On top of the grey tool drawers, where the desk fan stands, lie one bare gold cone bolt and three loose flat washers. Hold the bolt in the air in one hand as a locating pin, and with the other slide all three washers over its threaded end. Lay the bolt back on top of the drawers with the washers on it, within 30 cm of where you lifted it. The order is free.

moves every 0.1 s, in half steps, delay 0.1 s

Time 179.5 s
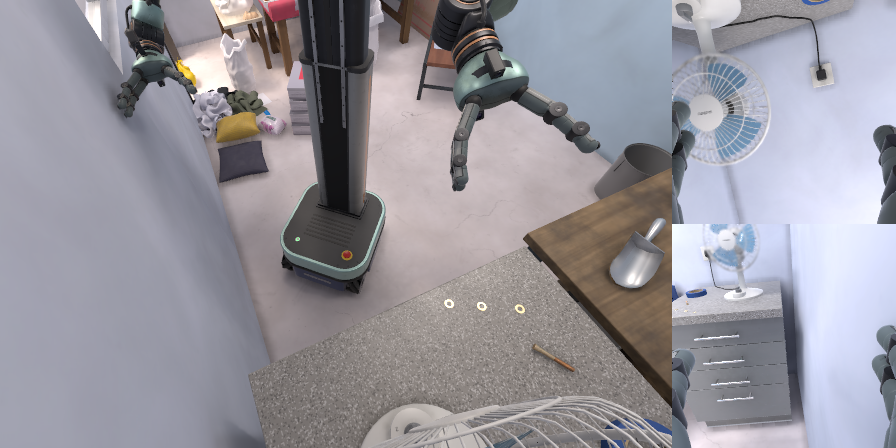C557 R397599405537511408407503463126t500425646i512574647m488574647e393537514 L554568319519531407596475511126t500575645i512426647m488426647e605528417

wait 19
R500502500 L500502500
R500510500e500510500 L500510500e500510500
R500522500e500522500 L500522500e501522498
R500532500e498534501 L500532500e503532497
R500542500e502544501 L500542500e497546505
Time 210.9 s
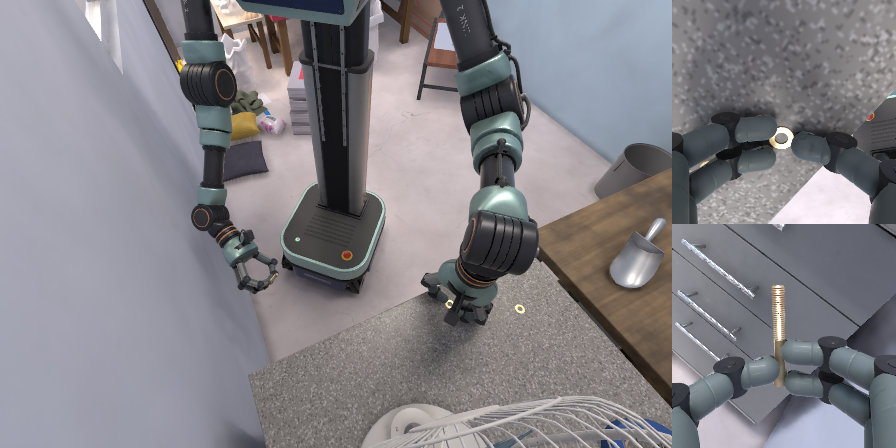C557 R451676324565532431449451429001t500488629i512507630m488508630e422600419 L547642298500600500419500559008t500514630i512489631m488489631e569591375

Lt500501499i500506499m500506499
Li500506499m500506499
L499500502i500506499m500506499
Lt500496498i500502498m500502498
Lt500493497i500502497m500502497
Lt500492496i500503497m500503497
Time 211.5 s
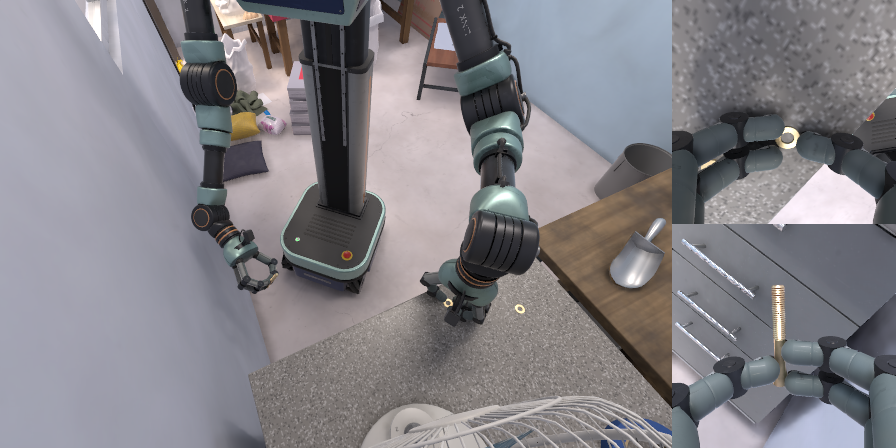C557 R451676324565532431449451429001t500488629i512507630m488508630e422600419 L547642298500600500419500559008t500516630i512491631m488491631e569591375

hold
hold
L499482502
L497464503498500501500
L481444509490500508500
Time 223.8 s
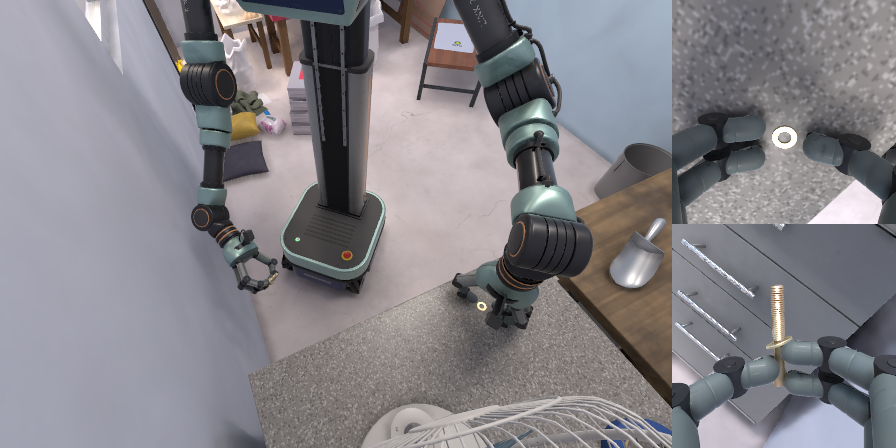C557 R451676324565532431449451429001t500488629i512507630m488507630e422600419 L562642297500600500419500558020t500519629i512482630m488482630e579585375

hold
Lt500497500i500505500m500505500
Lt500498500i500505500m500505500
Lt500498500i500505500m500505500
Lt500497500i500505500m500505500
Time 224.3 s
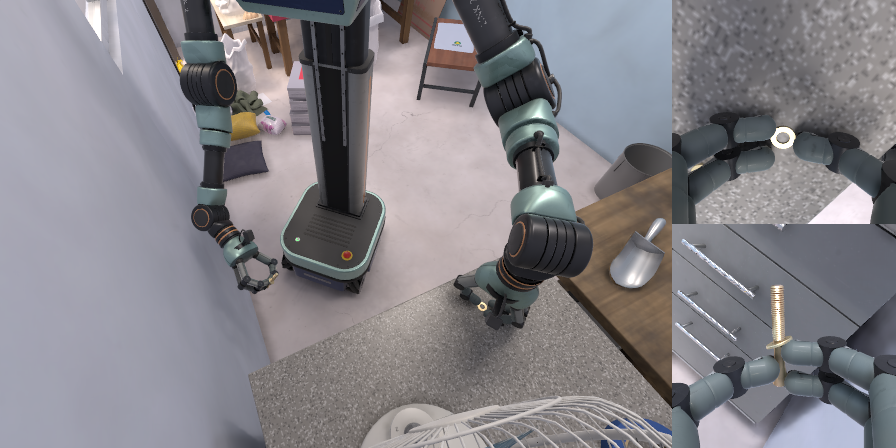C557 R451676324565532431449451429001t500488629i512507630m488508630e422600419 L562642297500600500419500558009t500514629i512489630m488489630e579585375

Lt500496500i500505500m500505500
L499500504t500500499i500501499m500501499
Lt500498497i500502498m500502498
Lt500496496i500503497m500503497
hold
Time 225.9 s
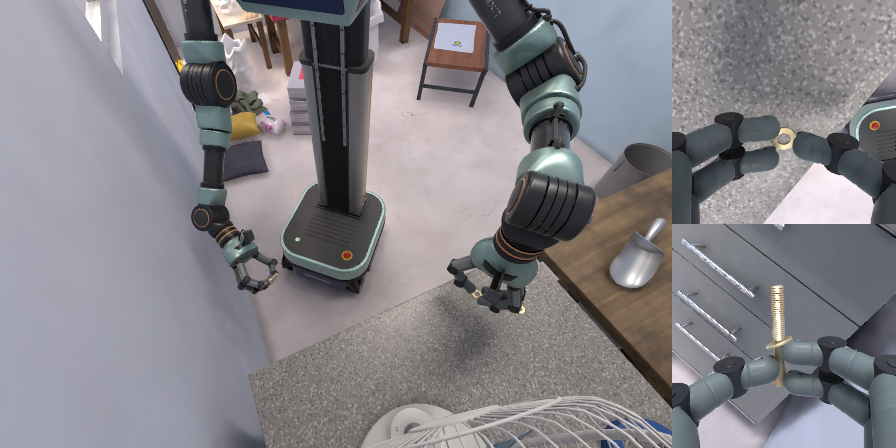C557 R451676324565532431449451429001t500488629i512507630m488508630e422600419 L553629300492598484419503558008t500514630i512489630m488490630e592576381

L432470529469500523500
L421478533471500523500
L410486536472502526500
L401498536477504523500
L399508537484506521500
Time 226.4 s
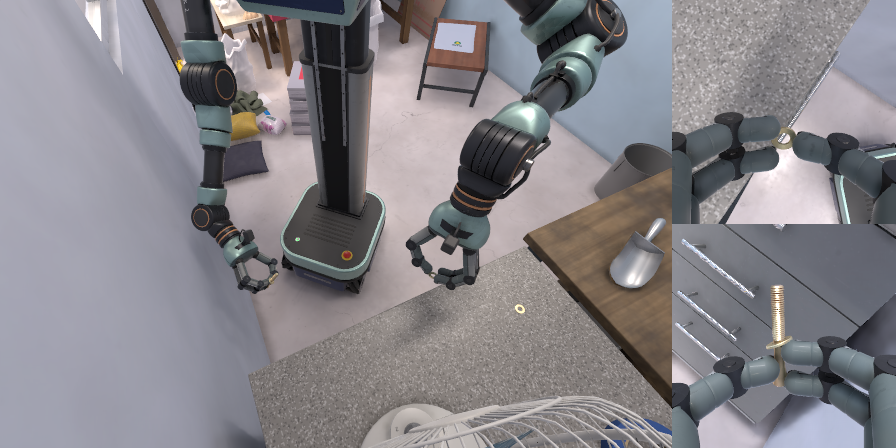C557 R451676324565532431449451429001t500488630i512507630m488508630e422600419 L529625308472587460419501559008t500514630i512489630m488490630e600571390

L399520537493506519500
L401530536500506516500
L402538534505508512500
L402544534510510511500
L402546534512510509500
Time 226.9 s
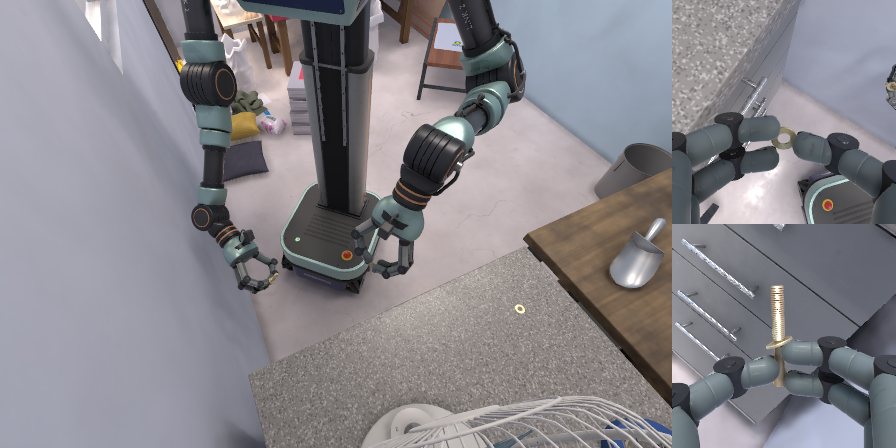C557 R451676324565532431449451429001t500488630i512507630m488508630e422600419 L504635316459584465424489564008t500514630i512489630m488490630e573599402

L404546534514510510500
L406544533514508508500
L404546532514508510500
L404548532512510509500
L407550531512510509500
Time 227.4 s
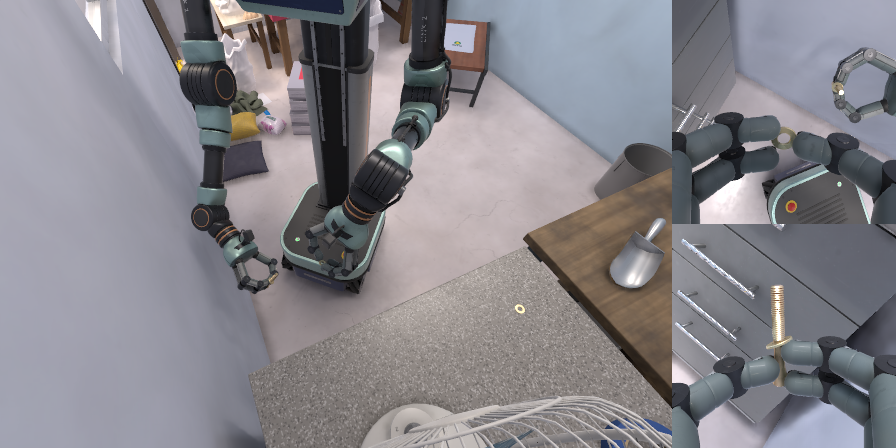C557 R451676324565532431449451429001t500488630i512507630m488507630e422600419 L479647324450584478431476568008t500514630i512489630m488490630e541609409

L410552527512508508500t500494496i500504499m500503499
L415552523511506507500
L427554516507506506500
L443554505
L463544500
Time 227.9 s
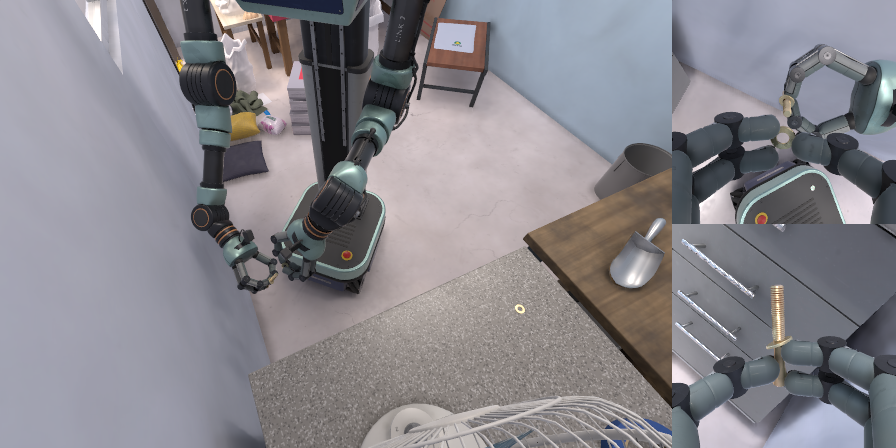C557 R451676324565532431449451429001t500488630i512507630m488507630e422600419 L460661327445582486435468569008t500514629i512489631m488489631e523609409

L478530498
L490516499500500500500
hold
L500498500
hold
hold
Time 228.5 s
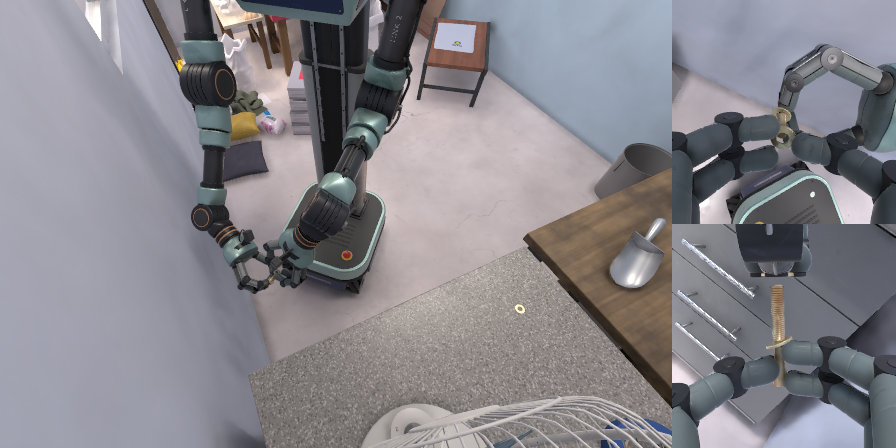C557 R451676324565532431449451429001t500488630i512507630m488507630e423600419 L458664327445582487435468569008t500514629i512489631m488489631e521608408

L500500500
L498504499
L498504499
L498504501t500495498i500505497m500504498
L498502501
L498502501
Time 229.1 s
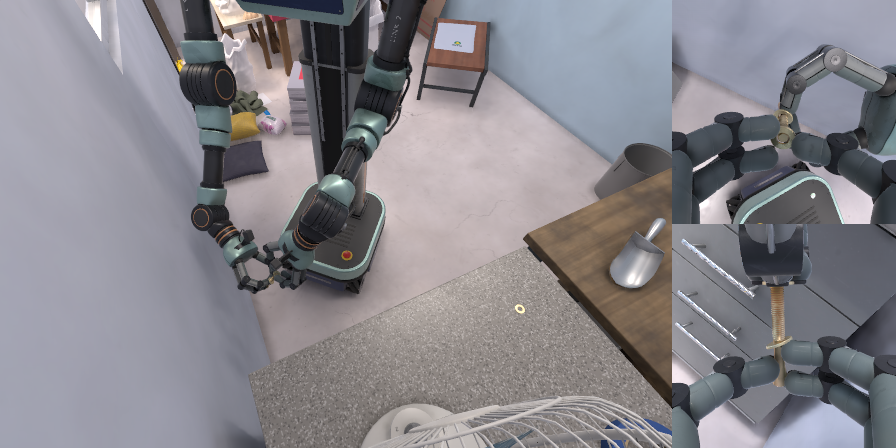C557 R451676324565532431449451429001t500488630i512507630m488507630e422600419 L457666327445582486435468569007t500514629i512489631m488489631e520608408

L498502501
L498504501
L496506501
L494508500
L494508500
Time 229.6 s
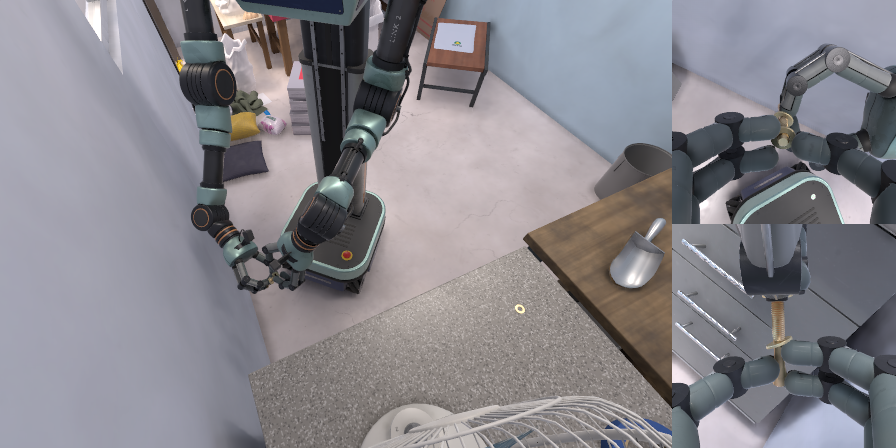C557 R451676324565532431449451429001t500488630i512507630m488507630e422600419 L456667326445582487435468569007t500514630i512489631m488489631e520608407

L494508500
L494508500
L494506498
L494506498
L496504501
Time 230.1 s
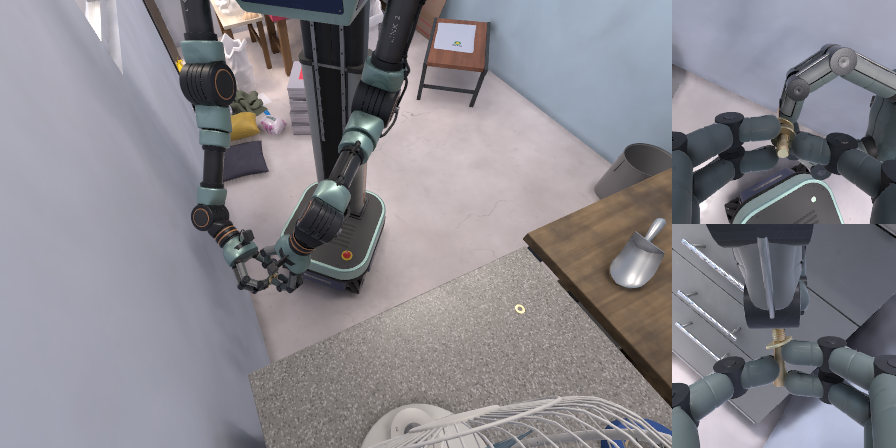C557 R451676324565532431449451429001t500488630i512507630m488507630e423600419 L454670326445582486435468569007t500514630i512489631m488489631e519608406

L498502501
hold
hold
hold
Lt500497499i500502499m500503499
Lt500499500i500501500m500501500
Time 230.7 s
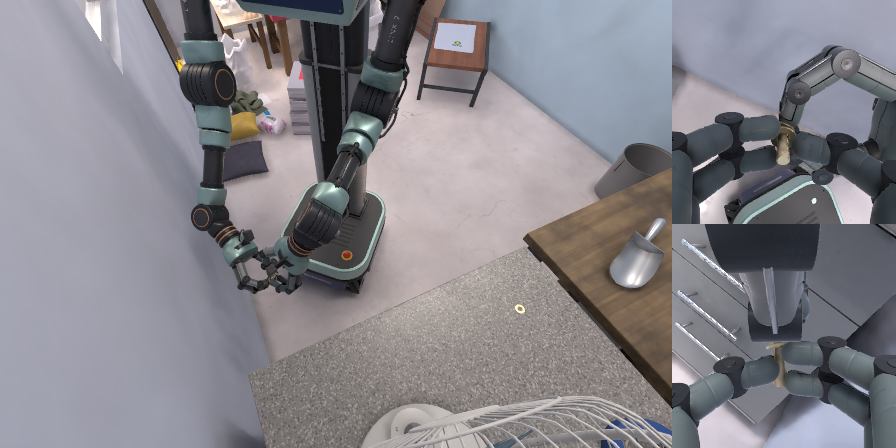C557 R451676324565532431449451429001t500488630i512507630m488507630e422600419 L454670326445582486435468569007t500514630i512489631m488489631e518608405

Lt500501500i500499500m500499500
Lt500503500i500497500m500497500
Lt500505500i500495500m500495500
Lt500507500i500492500m500492500
Lt500505500
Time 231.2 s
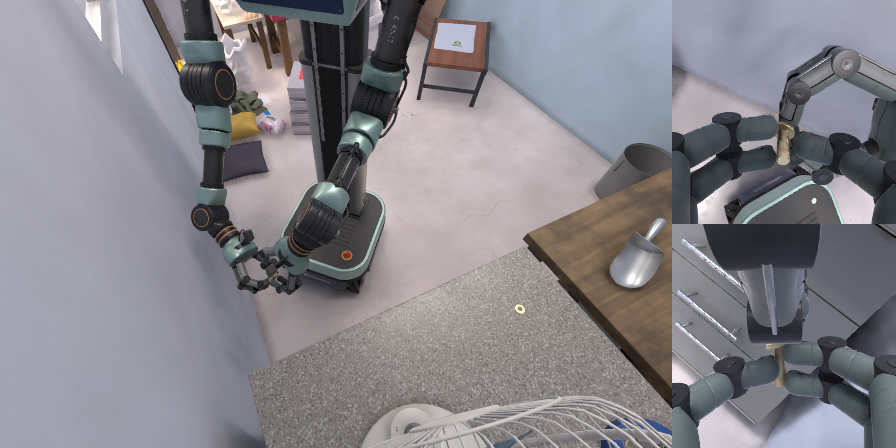C557 R451676324565532431449451429001t500488630i512506630m488508630e422600419 L454670326445582486435468569014t500517630i512486631m488486631e518608405

hold
Rt500509495i500493496
hold
L505490503
L517476507t500499500
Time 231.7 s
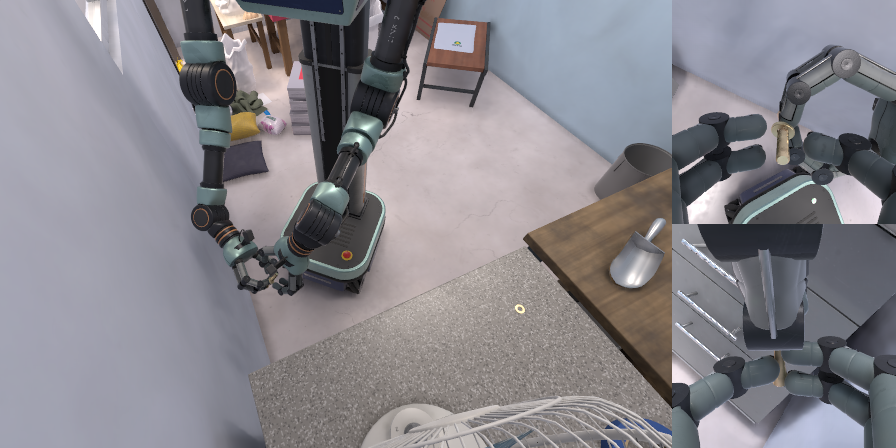C557 R451676324565532431449451429001t500488629i512507630m488508630e423600419 L454670326445582486435468569024t500521630i512481631m488481631e518608406

L533456507
L552438506497498497500
L570430500494496492500
L588430490491494487500
L596440482490492485500
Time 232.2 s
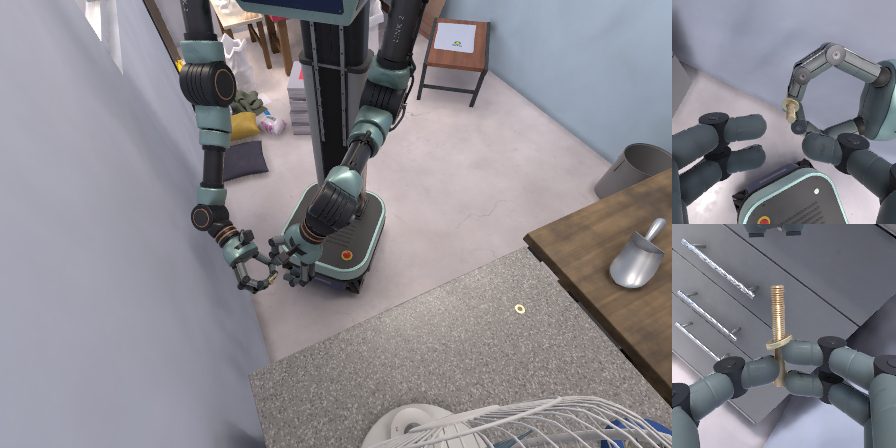C557 R451676324565532431449451429001t500488629i512507630m488508630e422600419 L469655326450584482432474568023t500520630i512481631m488481631e528609411

L599446477488490482500
L602448476487490480500
L600452473485490479500
L605452472483490477500
L603452472485488477500
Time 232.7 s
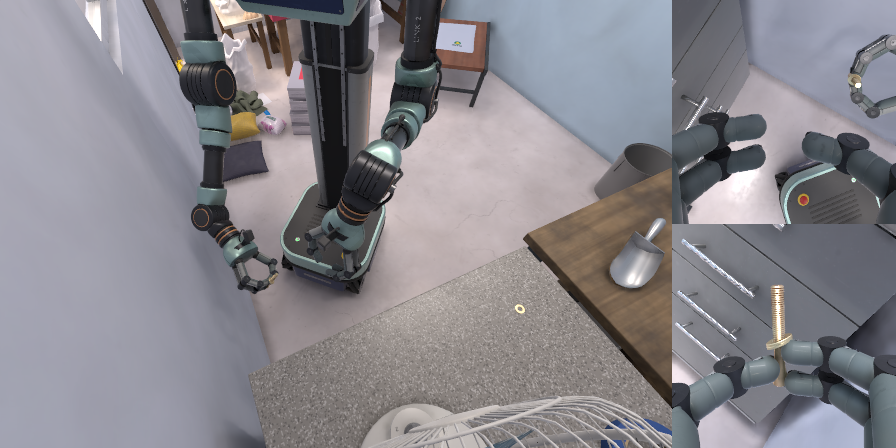C557 R451676324565532431449451429001t500488629i512507630m488508630e422600419 L493644320465588469424492564023t500520630i512481631m488481631e548608409

L600452473485488479500
L603454472485490479500
L605454472485490479500
L602454474485490479500
L602456474487490480500
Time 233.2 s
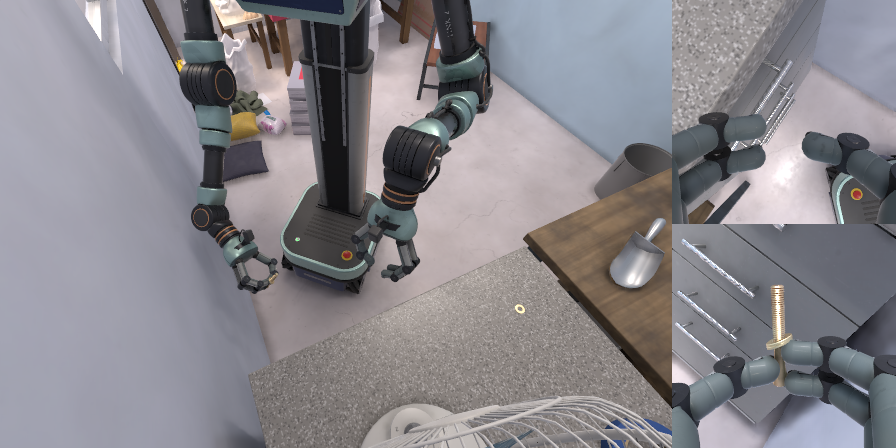C557 R451676324565532431449451429001t500488629i512507630m488508630e422600419 L523631311487588454419517556023t500520630i512481631m488481631e576597401

L603458472491490479500
L605466470499492481500
L608476469508494486500
L608486469517496490500
L603496470527496493500
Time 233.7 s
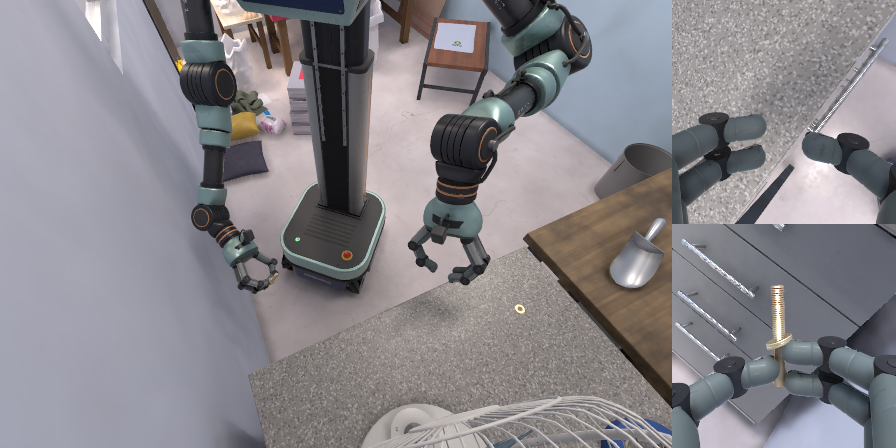C557 R451676324565532431449451429001t500488629i512507630m488508630e422600419 L547625304501589454419528551023t500520630i512481631m488480631e602565388

L597504470536498497500
L584512473539500500500
L577518477539502502500
L572528478540502505500
L560534483536502504500
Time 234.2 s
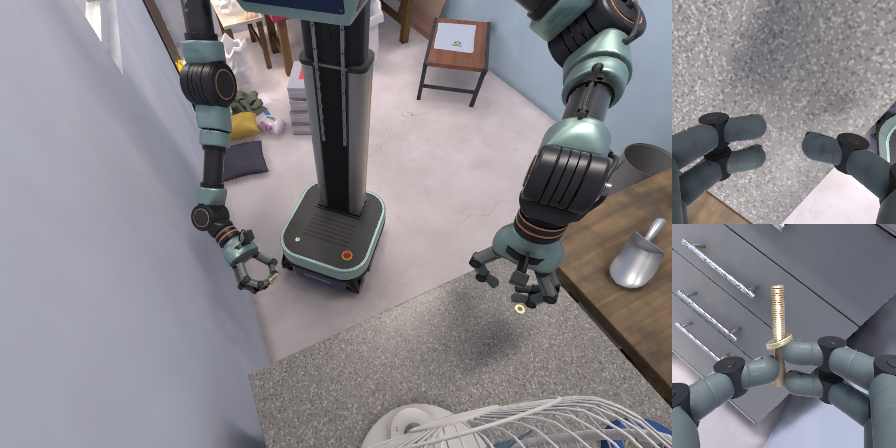C557 R451676324565532431449451429001t500488629i512507630m488508630e422600419 L573629297501599487419508557023t500520630i512481631m488480631e597568380

L538544490526502503500
L521542497515502500500
L508524502
hold
hold
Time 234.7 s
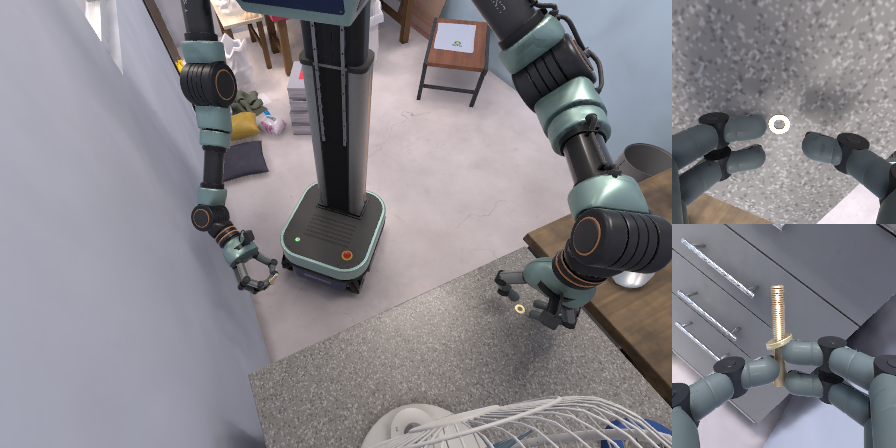C557 R451676324565532431449451429001t500488629i512507630m488508630e422600419 L578637295499600501419499559023t500520630i512481631m488480631e588575374

hold
L499500502
L499504502
L501506502
L501508502
